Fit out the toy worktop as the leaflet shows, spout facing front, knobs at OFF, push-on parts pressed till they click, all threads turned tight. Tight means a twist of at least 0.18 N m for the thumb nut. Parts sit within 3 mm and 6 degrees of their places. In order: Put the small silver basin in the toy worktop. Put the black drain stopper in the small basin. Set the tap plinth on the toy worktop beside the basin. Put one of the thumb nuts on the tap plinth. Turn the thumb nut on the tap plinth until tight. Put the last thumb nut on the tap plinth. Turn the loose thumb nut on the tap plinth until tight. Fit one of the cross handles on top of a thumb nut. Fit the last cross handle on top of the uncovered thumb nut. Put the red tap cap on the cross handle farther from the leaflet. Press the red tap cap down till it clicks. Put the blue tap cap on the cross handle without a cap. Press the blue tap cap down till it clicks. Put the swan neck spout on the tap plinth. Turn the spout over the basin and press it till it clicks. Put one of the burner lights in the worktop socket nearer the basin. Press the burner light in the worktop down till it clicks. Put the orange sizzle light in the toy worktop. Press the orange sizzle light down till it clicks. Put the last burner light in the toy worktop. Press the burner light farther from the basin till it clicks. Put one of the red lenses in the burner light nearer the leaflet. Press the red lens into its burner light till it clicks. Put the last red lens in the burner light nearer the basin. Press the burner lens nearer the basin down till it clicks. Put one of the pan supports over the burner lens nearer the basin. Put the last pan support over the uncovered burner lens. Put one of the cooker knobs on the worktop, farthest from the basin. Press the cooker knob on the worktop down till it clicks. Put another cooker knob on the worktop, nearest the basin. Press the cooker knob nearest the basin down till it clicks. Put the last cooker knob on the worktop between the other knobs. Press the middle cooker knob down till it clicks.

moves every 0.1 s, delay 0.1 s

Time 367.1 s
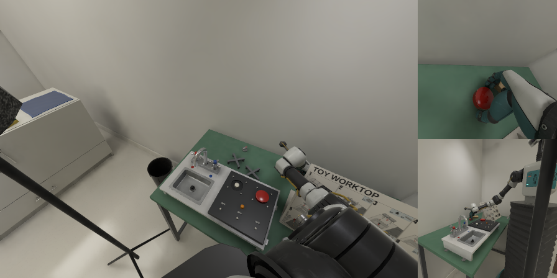C544 R617687373500600500596500530062t515509624i524585625m506586625r490540566l478539559e582612288 E470544

Rt500505500i500495500m500495500
Rt500504500i500495500m500495500
Rt500504500i500495500m500495500
Rt500499500i500501500m500498500
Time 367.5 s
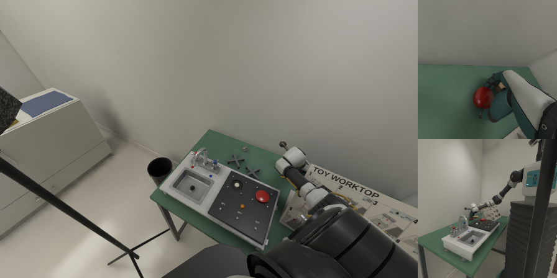C544 R617687373500600500596500530052t515513624i524580625m506580625r490540566l478539559e582612288 E470544

Rt500507500i500497500m500497500
Rt501516498i499494499m500494498r500500497l501501498
Rt501522497i499490499m500491498
Rr500500497l501501497
R499494499t501521497i499489499m500489498r500500497
